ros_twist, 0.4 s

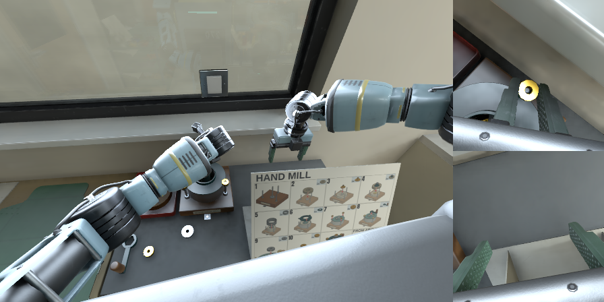R 490 -319 963, -1 -1 -100, -11 -99 1, 98. L 594 -34 931, 57 19 -80, 33 -94 1, 23. Base. Head -12 45. Camera 105 -17 1436, 69 -15 -71, -21 -98 0

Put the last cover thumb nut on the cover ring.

right_twist: {linear: {x: 0.000, y: 0.000, z: 0.000}, angular: {x: 0.00, y: 0.00, z: 0.00}}
right_gripper: {position: 0.098}
left_twist: {linear: {x: 0.000, y: 0.000, z: -0.004}, angular: {x: 0.00, y: 0.00, z: 0.00}}
left_gripper: {position: 0.013}
cmd_vel: {linear: {x: 0.000, y: 0.000}, angular: {z: 0.000}}
head: {pan: 0.00, tilt: 0.00}
